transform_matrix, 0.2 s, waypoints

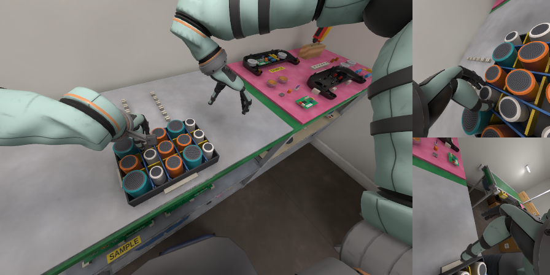R 499 -195 152, -2 -2 -100, -51 -86 2, 81, tips 13 -11 103, 18 89 104, 3 89 105. L 488 56 76, -1 0 -100, -98 18 1, 37, tips 12 -14 105, 18 -64 105, 4 -64 105. Base. Head -17 38. Camera 220 -25 410, 56 -23 -80, -28 -96 8
right matrix: 0.861 -0.508 -0.019 0.499 -0.508 -0.861 -0.016 -0.195 -0.009 0.023 -1.000 0.152; gripper: 0.081; thumb: 0.013 -0.011 0.103; index: 0.018 0.089 0.104; middle: 0.003 0.089 0.105
left matrix: -0.184 -0.983 -0.006 0.488 -0.983 0.184 0.001 0.056 0.000 0.006 -1.000 0.076; gripper: 0.037; thumb: 0.012 -0.014 0.105; index: 0.018 -0.064 0.105; middle: 0.004 -0.064 0.105
base: 0.000 0.000 0.000
head: -0.298 0.655

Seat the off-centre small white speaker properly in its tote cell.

right matrix: 0.861 -0.508 -0.019 0.499 -0.508 -0.861 -0.016 -0.195 -0.008 0.024 -1.000 0.152; thumb: 0.013 -0.010 0.103; index: 0.018 0.089 0.105; middle: 0.003 0.090 0.105
left matrix: -0.184 -0.983 -0.006 0.488 -0.983 0.184 0.001 0.061 0.000 0.006 -1.000 0.100; gripper: 0.041; thumb: 0.012 -0.011 0.105; index: 0.018 -0.067 0.105; middle: 0.004 -0.068 0.105
base: 0.000 0.000 0.001
